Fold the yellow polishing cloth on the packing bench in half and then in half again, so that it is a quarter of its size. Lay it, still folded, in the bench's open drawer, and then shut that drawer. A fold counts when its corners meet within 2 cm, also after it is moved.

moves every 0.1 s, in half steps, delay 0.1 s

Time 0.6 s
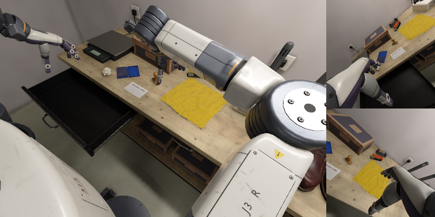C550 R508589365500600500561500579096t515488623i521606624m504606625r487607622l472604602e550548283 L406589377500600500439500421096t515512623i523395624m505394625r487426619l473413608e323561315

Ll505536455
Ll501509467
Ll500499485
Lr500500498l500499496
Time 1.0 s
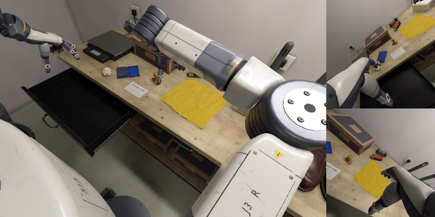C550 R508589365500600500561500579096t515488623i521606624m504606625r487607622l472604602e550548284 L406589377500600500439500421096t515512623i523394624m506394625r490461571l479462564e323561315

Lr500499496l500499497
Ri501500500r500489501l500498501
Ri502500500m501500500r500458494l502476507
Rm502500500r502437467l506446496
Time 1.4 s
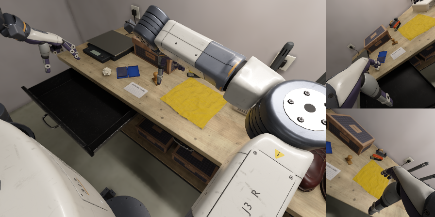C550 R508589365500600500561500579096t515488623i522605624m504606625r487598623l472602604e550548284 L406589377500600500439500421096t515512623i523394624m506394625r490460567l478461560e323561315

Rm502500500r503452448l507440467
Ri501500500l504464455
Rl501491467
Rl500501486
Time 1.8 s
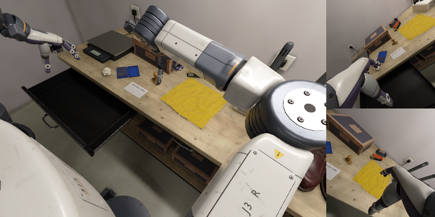C550 R508589365500600500561500579096t515488623i523605624m506606625r490540572l478537569e550548284 L406589377500600500439500421096t515512623i523394624m506394625r490460567l478461559e323561315

Rt500501500i500499500m500499500r500500495l501501494 Lt500499500i500501500m500501500
R506504501t500512501i500485501m500488500 L508508501t500488501i500515501m500512500
R516508501i500485501 L521522506500502500500
R530516501500502500500t500514501i500488500m500488500 L541542511t500487501i501512500m500512500
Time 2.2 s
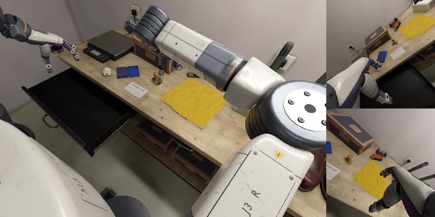C550 R509589365500600500561500579087t515495624i524595626m506599625r490540567l479539560e550548283 L407590377500600500439500421087t515505624i523405626m506401625r490460567l478461559e323561316

R544522504t500512500i500489500m500488500 L560556519500504500500t500489500i501511500m500512500
R552528505500502502500t500513500i500488500m500488500 L573566521500504500500t500488500i500512500m500512500
R556528506500504502500t500513500i500488500m500488500 L581566523500504500500t500488500i500512500m500512500
R556528504t500510500i500495500m500489500 L589562524500504500500t500489500i500505500m500511500
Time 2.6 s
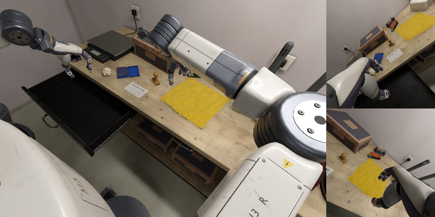C550 R518594366499600500562501578056t515511624i524580625m506584625r490540566l479539560e554551281 L420602381500600500437500422057t515490624i524420625m506417625r490460567l478461559e327563327

R556528504500502500500t500503500i500496500m500495500 L593554527500504500500t500497500i500504500m500505500
R556530504498504500500t500502500m500496500 L599546528502504500500t500498500m500504500
R556530504t500502500i500497500 L603538527t500501500i500501500m500501500
R556528504500502500500t501513498i499493499m500492498r500501498l500501498 L605526527500502500500t501490499i499505500m500506499r500500498l501500499
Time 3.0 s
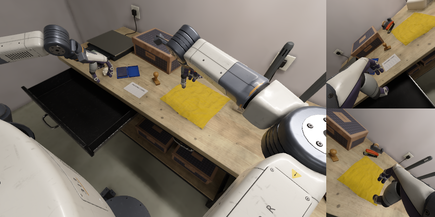C550 R530600367499600499564501577042t515518625i524574625m506575625r490540566l479539560e558555277 L440613386500600500435500424044t515484625i524425625m506425625r490460567l478461559e340573349

R557528502500502500500t500505499i500497499m500497499r500500499l500501500 L605518527t500499500i500501500m500501500r500500499l501500500e604552578
R556528504500504500500t500498500i500502500m500502500r500500501l500500501 L605510527500502500500t500490498i500505499m500504499r500500499l500500499
R556528504500504500500r500500501 L607506527t499502500i500498500m501498500r500500501l500500501
R556530504 L609506528500502500500i500498500
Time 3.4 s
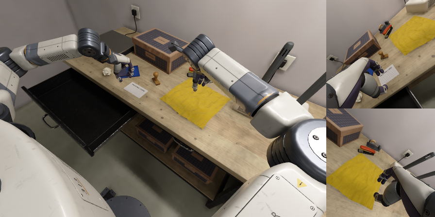C550 R542606368499600499566502575036t515522624i523572625m506573625r490540566l479539559e562559274 L462616392499600499434499425032t515476624i524429625m506429625r490460565l479461559e361585366

R556530504500502500500 L607506527
R556530504500504500500 L609504528502502500500
R552532505 L607502527502502500500
R552534505500502500500 L607504527500502500500
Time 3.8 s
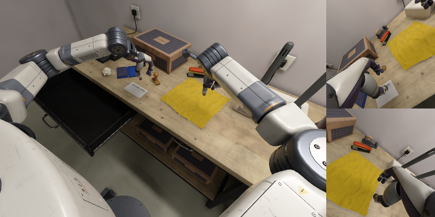C550 R553612368499600498567502574039t515520624i523574625m506574625r490540566l479539560e564563271 L484617398499600499433498426039t515480624i524426625m507426625r490460566l479461560e385591375

R550538507500504500500 L607506529
R547542510 L606510531500502498500
R542544514 L604516531e600494496
R538548513 L600526532e597496489
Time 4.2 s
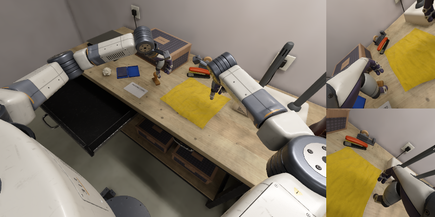C550 R564621370499600498569502573039t515520624i523574625m506574625r490540566l479539560e565567271 L507619404499600498432497427039t515480624i524426625m507426625r490460566l479461560e408592376

R532548514 L593540535502502500500e593500482
R526548513 L579552535
R522544514 L557556533
R514534513 L534552524
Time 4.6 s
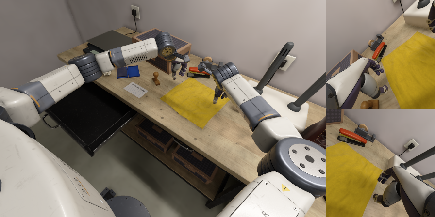C550 R570631373498600498569502573039t515520624i523574625m506574625r490540566l479539560e564573273 L525628411497600498431497428039t515480624i524426625m507426625r490460566l479461560e428592373

R506522509 L517542517
R501512504 L506524511
L501510504
hold
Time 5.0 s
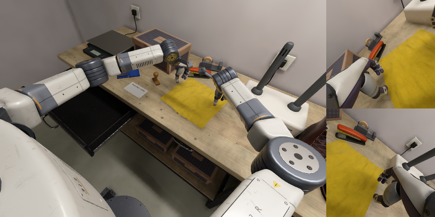C550 R572635375499600498569502573039t515520624i523574625m506574625r490540566l479539560e563576275 L529635414498600499431498427039t515480624i524426625m507426625r490460566l479461560e435594370

hold
hold
R500512500 L499514504
R498528502 L497528506
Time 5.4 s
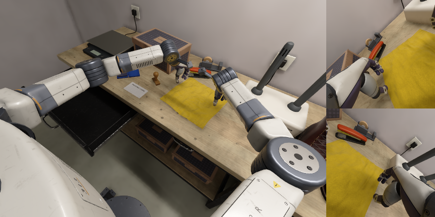C550 R572635375499600498569502573039t515520624i523574625m506574625r490540566l479539560e563576275 L529635414498600499431498428039t515480624i524426625m507426625r490460566l479461560e435594370

R496544501500500502500 L497544506498498500500
R496550501 L497550506
R498544502 L497546504
R498532502 L498532500
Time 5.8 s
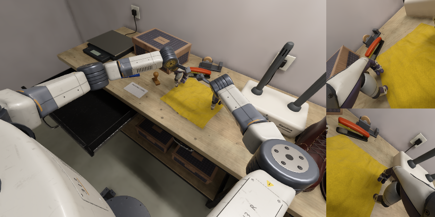C550 R571644375498600498568503573039t515520624i523574625m506574625r490540566l479539560e562580275 L528644415498600498432497427039t515480624i524426625m507426625r490460566l479461560e435598369

R500516500 L500516500
hold
L500500500
hold
hold
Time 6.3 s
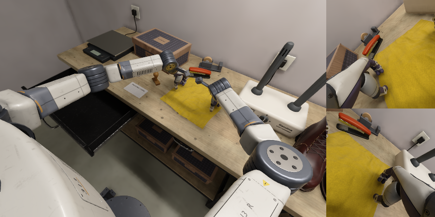C550 R571647375498600498569503573039t515520624i523574625m506574625r490540566l479539560e561582276 L529647415499600498432498427039t515480624i524426625m507426625r490460566l479461560e435600368

R498502500 L500502500500500498500
R498506500 L500504500
R500508500500500498500 L500506500502500500500
R500508500 L500508500
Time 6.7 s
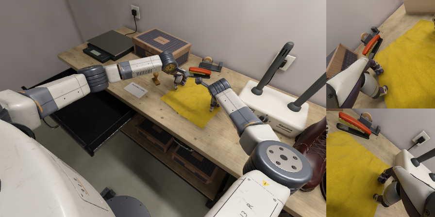C550 R571648375498600498569502573039t515520624i523574625m506574625r490540566l479539560e561583276 L528648415499600498432498427039t515480624i524426625m507426625r490460566l479461560e434600369

R500510500 L500510500
R500510500 L500510500
R500510500 L500510500
R500510500 L500510500
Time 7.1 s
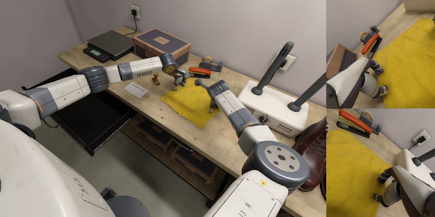C550 R571650375499600499569502573039t515520624i523574625m506574625r490540566l479539560e561583276 L528650415499600499432498427039t515480624i524426625m507426625r490460566l479461560e435601368

R500510500 L500510500
R500500500 L500500500
hold
Ri501500500
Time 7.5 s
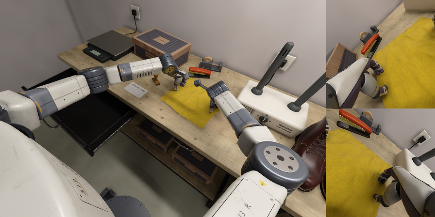C550 R571650375499600499569502573039t515520624i523574625m506574625r490540566l479539560e561584276 L528650415499600499432499427039t515480624i524426625m507426625r490460566l479461560e435602368

hold
hold
hold
R500508500 L500508500
R500512500i499500500 L500512500
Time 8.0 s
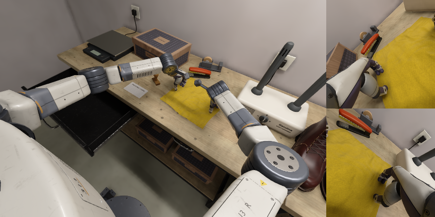C550 R571650375499600499569502573039t515520624i524574625m506574625r490540566l479539560e561584276 L528650415499600499432499427039t515480624i524426625m507426625r490460566l479461560e435602368

R500514500 L500514500
hold
Ri500500501 Lm499500501
Rm501500501 Li500499501
Ri500501501
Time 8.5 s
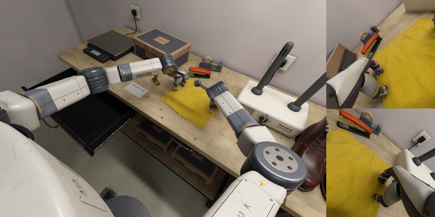C550 R571651375499600500569501573039t515520624i523574625m506574625r490540566l479539560e561584276 L529651415500600500432500427039t514481624i523426625m506426625r490460566l479461560e435602368

Rt500505500i500495500m500495500 L500514502t501495500i501504500m500505500
Ri500494500 Li501505500
Rm500495500 L500516502i500505500m500505500
Rt500503500i500494500m500495500 L498516500t500496500i500505500m500505500
Rt500503500i500494500m500495500 Li500505500m500505500
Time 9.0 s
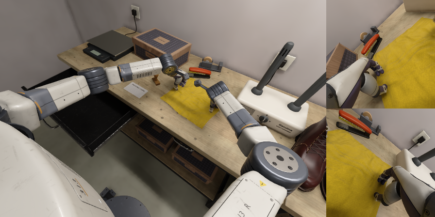C550 R571650375500600500569500573031t515524624i524570626m506569625r490540566l479539560e561584276 L529651415500600500432500427032t515477624i524430625m506430625r490460566l479461560e435602368

Rt500503500i500494500m500495500 Lt500496500i500505500m500505500
Rt500504500i500494500m500495500 Lt500496500i500505500m500505500
Ri500494500m500495500 Lt500496500i500505500m500505500
Rt500504500i500494500m500495500 Lt500496500i500505500m500505500
